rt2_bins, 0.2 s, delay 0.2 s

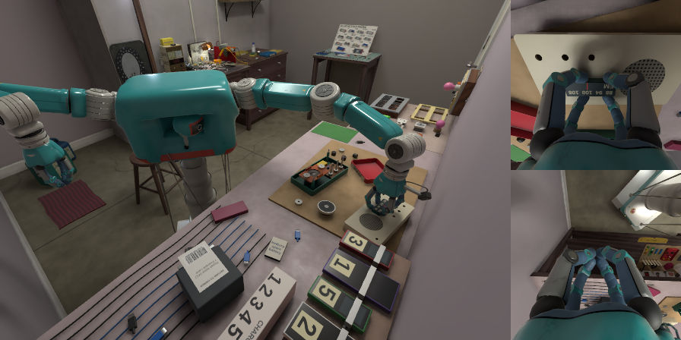R 368 -319 177, 0 1 -100, 3 100 1, 5, tips 0 -9 124, 9 0 124, 0 9 123, -9 0 123. L 545 602 55, 1 0 -100, 96 -28 1, 34, tips 0 23 122, 24 0 122, 0 -24 122, -24 0 122. Base. Camera 984 138 598, -79 13 -60, 18 98 -2

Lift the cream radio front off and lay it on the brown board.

0 128 128 128 128 128 128 247 128 128 128 128 128 128 128 128 128 128 128 128 128 128 129 128 128 128 170 128 131 128 132 128 128 128 124 128 125 128 128 128 128 128
